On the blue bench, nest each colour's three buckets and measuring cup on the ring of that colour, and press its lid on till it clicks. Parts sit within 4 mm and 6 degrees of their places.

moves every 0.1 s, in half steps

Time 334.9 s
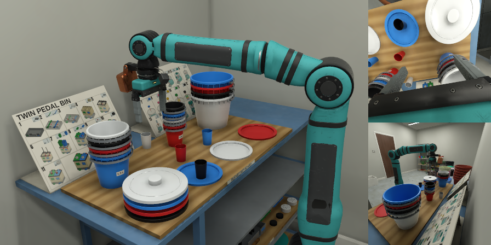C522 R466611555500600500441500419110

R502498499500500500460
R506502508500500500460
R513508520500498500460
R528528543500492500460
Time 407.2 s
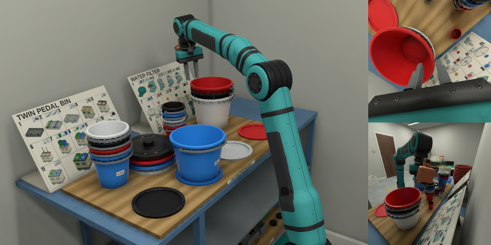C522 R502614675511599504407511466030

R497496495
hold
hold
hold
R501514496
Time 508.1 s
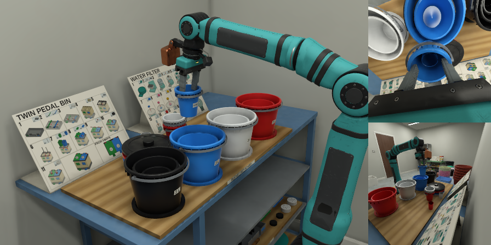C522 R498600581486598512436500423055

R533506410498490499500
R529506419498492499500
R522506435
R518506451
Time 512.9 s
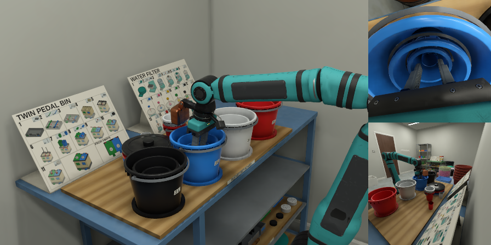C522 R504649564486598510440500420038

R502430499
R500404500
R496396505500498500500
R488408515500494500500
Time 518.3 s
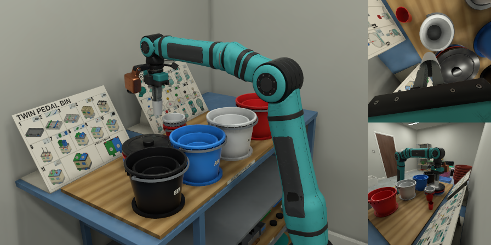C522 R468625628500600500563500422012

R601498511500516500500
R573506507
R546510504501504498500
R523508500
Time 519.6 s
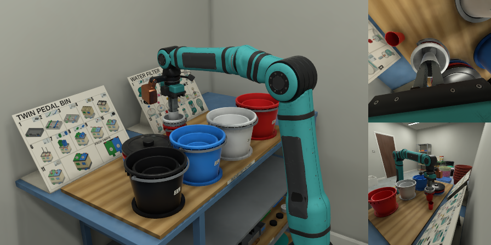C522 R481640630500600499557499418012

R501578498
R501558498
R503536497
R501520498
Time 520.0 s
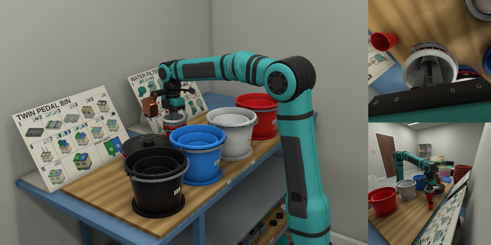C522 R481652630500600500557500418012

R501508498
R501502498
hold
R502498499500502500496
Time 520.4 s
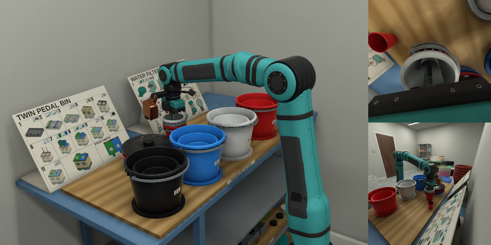C522 R481654629500600500558500418012

R501498498
hold
R501496498
hold
hold
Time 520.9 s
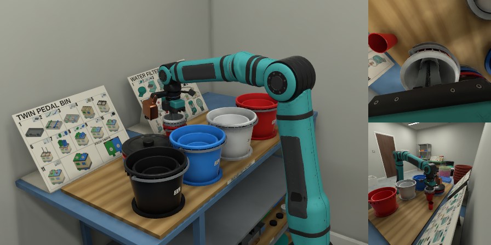C522 R481654630500600500557500418005

hold
R501482498
R501468498499500504500
R501456498492500514500
R501456498485502525500
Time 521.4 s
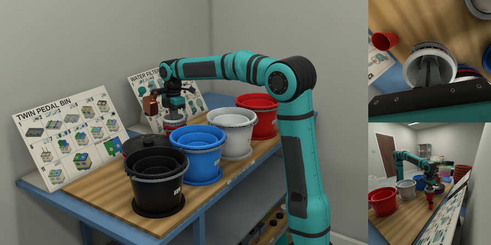C522 R481650629497600498557500418005

R501462498485502525500
R501472498489500518533
R501484496493500509500
hold
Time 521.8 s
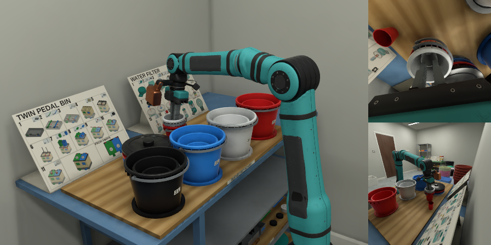C522 R481645629486598490556500417027

R501496498
R501496498500500500521
R501498498500498500500
hold
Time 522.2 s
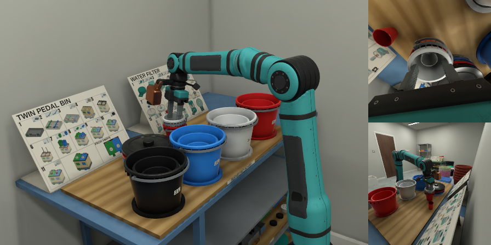C522 R481644629485598490556500417055

hold
hold
R501498498502470501500
R501496498502446501500
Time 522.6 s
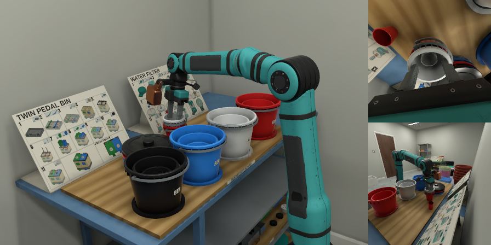C522 R481644629486598489560500420055

R501494498500446500500
R501490498500468500500
R501484498
R501476496
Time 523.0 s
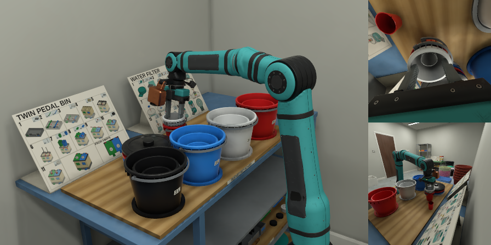C522 R481643629489598486578500437055

R501460498
R501444498
R501424498
R502410499
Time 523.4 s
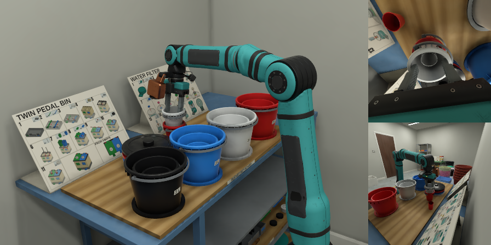C522 R480635629489598486578500437055

R505400497500504500500
R510398494500506500500
R522402489500508500500
R536410483500510500500
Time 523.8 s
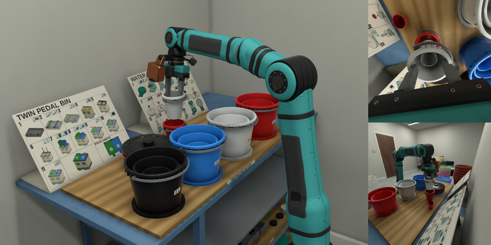C522 R482618629488598487576500435055

R554422477500512500500
R570434472500512500500
R582446466500512500500
R591458465500512500500
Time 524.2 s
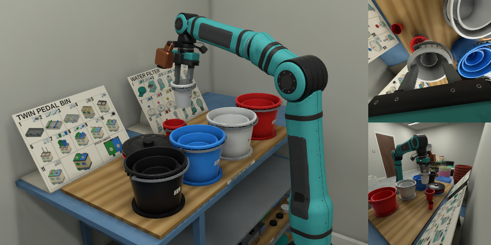C522 R491606626487598488572501430055

R594468461500512500500
R595476462500512500500
R596480460500512500500
R598486461501512498500
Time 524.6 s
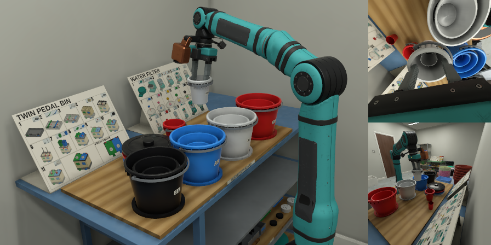C522 R510601619486598489565501424055

R598488461501512498500
R597492462501512498500
R591496465500512500500
R582500466
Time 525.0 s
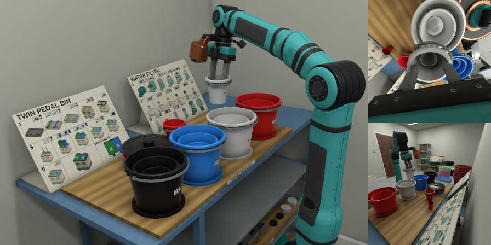C522 R525600613485598490560501420055

R565506474500506500500
R549512480
R530514488
R517512490
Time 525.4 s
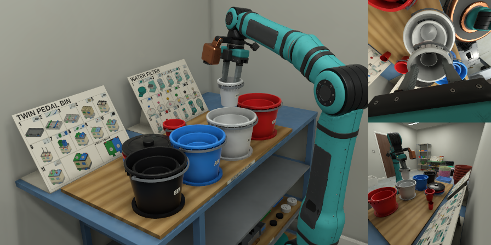C522 R537602609484598490557501418055

R508506494
hold
hold
hold
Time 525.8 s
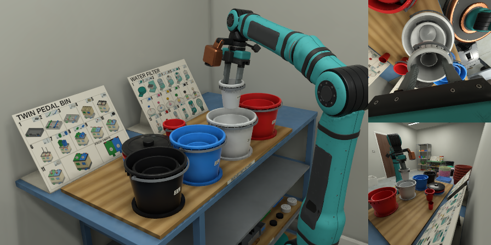C522 R538603609485598490557501418055

R502508499
R502518499499500498500
R502532499
R500538500
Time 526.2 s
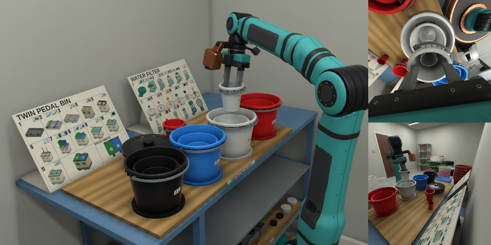C522 R538607609486598489557499418055

R501544498
R501544498
R502544499
R502544499
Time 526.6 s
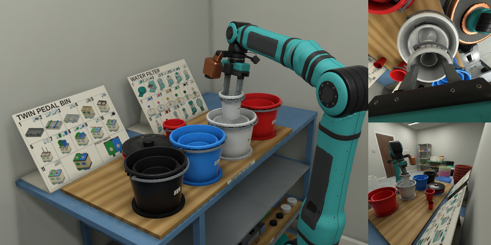C522 R538615609486598489557499418055

R502546499
R501546498
R501546498
R501544498
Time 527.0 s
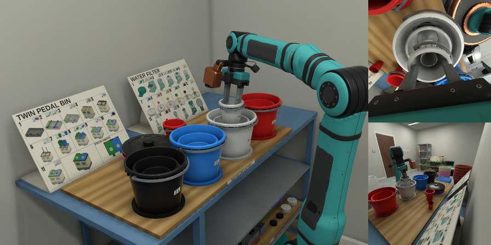C522 R538624609486598489557499418055

R501544496
R501544496
R501546496
R502544499
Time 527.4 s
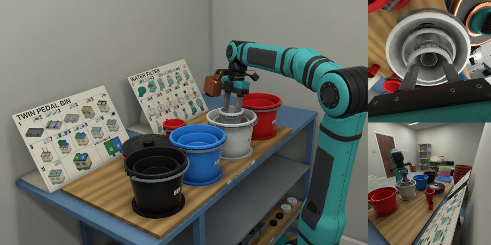C522 R538632609486598489557499418055

R502546499
R501544498
R501546498
R501544498
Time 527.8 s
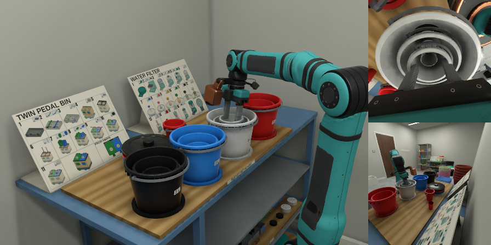C522 R538641609486598489557499418055

R501544498
R501540498
R501532498
R502522499
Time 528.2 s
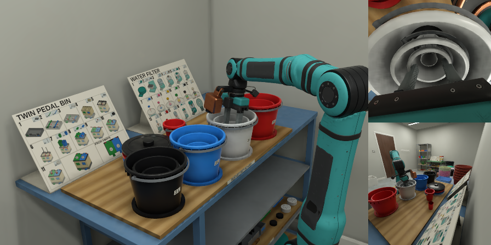C522 R538648609486598489558499418055

R502510499
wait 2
R501500498500500500490
R501500498500500500490
R501500498500500500490
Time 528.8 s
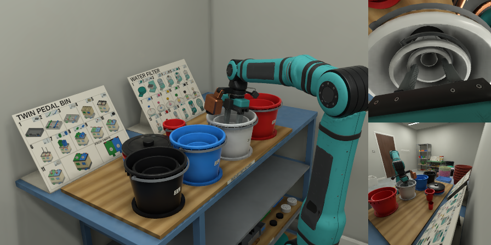C522 R538649609486598489558500418055

hold
R501500498500500500490
R501498498500500500493
hold
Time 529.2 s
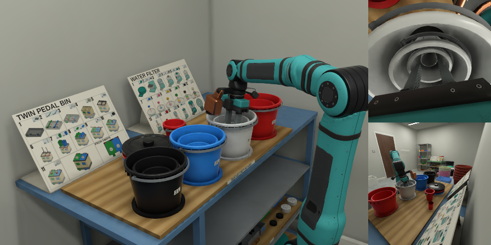C522 R538649609486598489558499418038

hold
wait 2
R501482498
R501460498
R501422498
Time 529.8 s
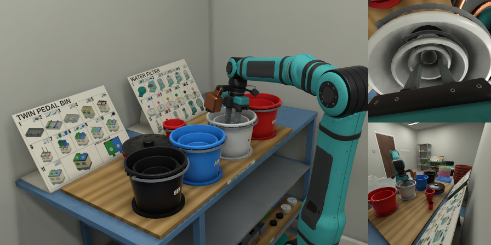C522 R538645609486598489557499418038

R500394500
R495386505
R482400514
R459430536501502496500
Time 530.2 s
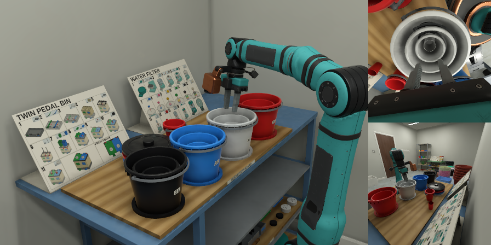C522 R536627611486598490557500418038

R436462559504502495469
R412498579504502493500
R398524592506504493500
R392540599507504491500
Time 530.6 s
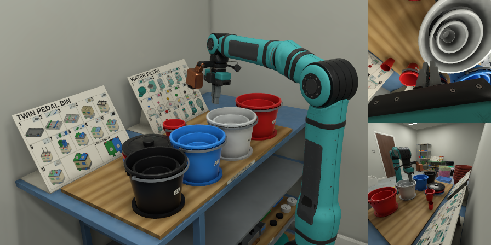C522 R520627625490599492556499417005

R391548601508504492500
R389550600508504492500
R390552598508504492500
R390552598507504491500
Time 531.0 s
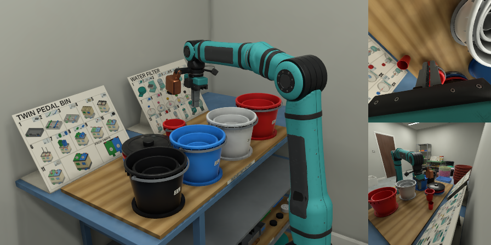C522 R501636643496600497554499416005

R392552597506504493500
R404548586506502493500
R420542571
R446532547
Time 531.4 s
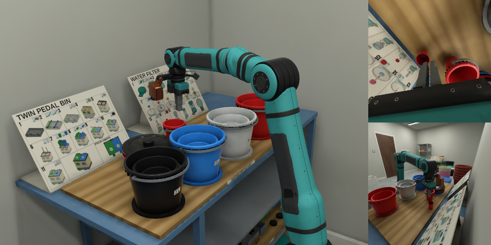C522 R484645658500600499552499415005

R467524530
R484512512502500501500
hold
hold
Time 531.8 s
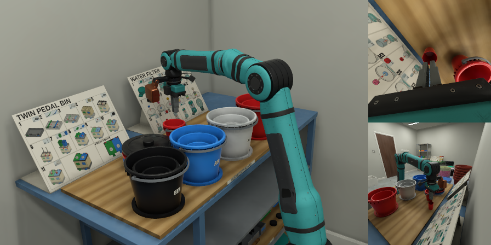C522 R481647660500600500552500415005

hold
hold
hold
R499498496
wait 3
R501506498500502500500
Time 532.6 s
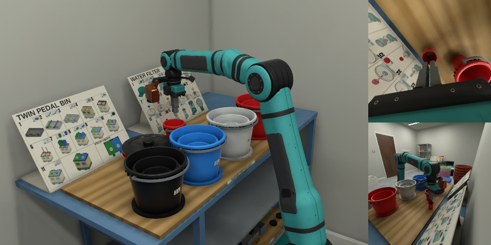C522 R481647660500600500552500415005

R501518496
R501538496
R499552496502502501500
R499556498
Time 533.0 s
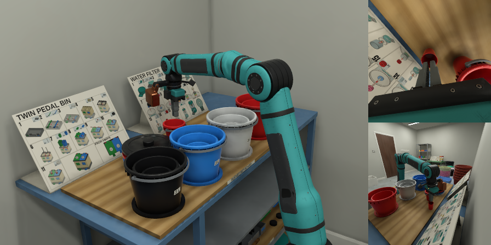C522 R481652660500600500552500414005

R501548498
R501532498
R501518498
R501508496
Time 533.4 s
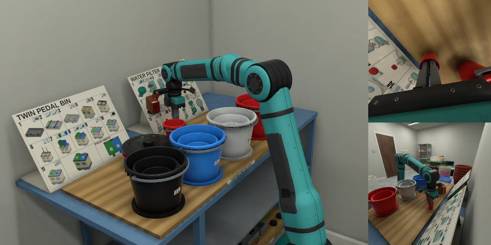C522 R481660660500600500551500414005

R501502496500500500510
R501498496500498500500
hold
R501496498500498500500
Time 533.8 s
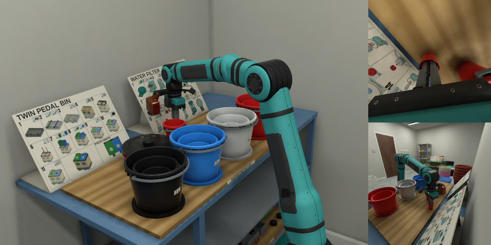C522 R481661660500600500552500414005

hold
hold
hold
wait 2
R501482498500502500500
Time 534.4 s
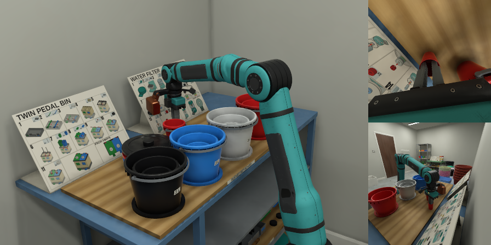C522 R481661660500600500552500415012

R501464498500506500500
R499434496500524500500
R500410494500544500500
R498392483500566500500
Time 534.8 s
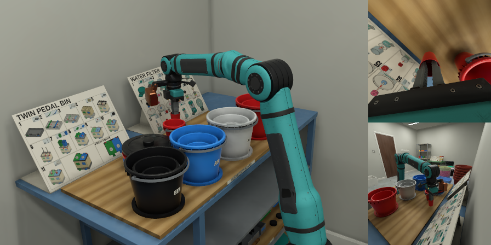C522 R481652660500600500541500409012

R500388469500580500500
R499398444500586500500
R499414421500588500500
R498438400500588500500
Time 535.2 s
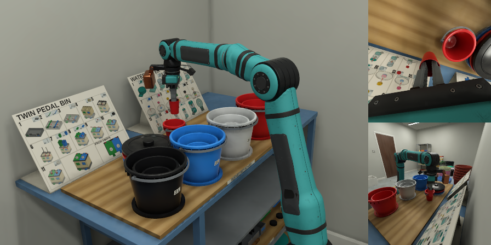C522 R481633650500600500484500401012

R499462390500586500500
R498484394500574500500
R499502406500558500500
R499514435500534500500
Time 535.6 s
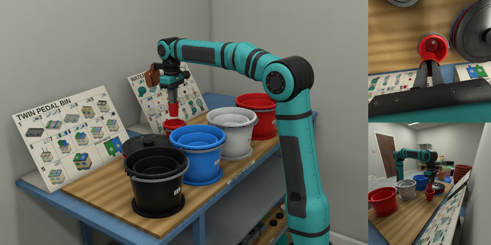C522 R481630632500600500444500417012

R500520463500518500500
R500514484
hold
hold
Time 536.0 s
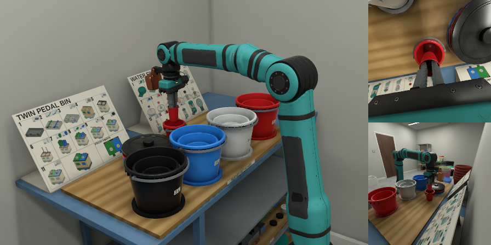C522 R480633629500600500440500420012

hold
R501510498498500499500
R501528498
R500560500
R501586498
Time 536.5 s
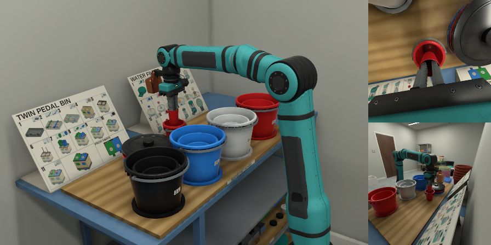C522 R480636629500600499440500420012

R501598498
R501596498
R502578499
R502558499
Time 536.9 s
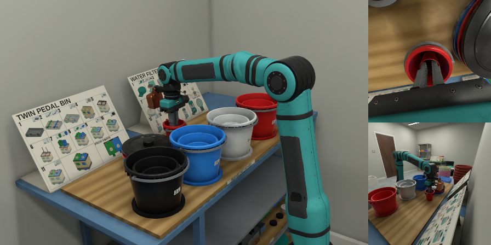C522 R480655629500600499440499420012

R502536499
R501520498
hold
hold
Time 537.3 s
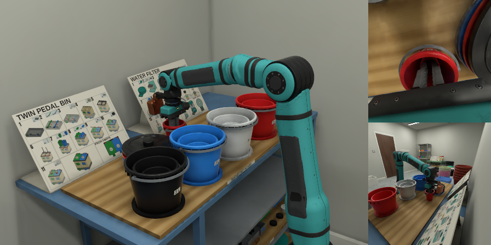C522 R480660629500600499440499420012

R501498498
R501498498499500502495
hold
hold
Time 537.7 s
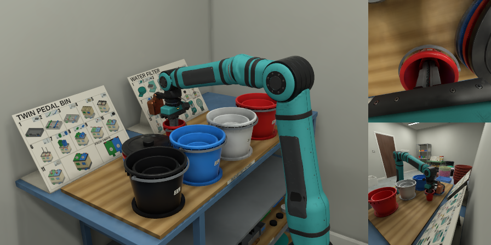C522 R480660629499600499440499420004

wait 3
R501482498
R501466498503502503500
R502456499511502511500
R503456497521502522500
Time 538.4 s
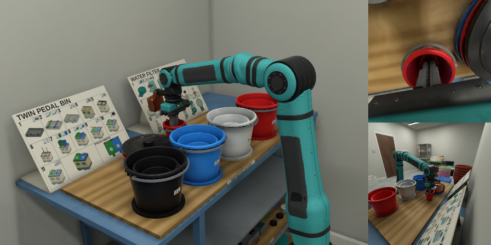C522 R480656629497600501440499420004

R503462497521502522500
R501470496514502516534
R501484498506502508500
hold
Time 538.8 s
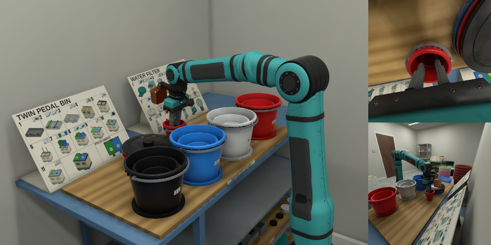C522 R481651629487599510439500421036

hold
R501498498502500501521
R501498498502498501500
hold
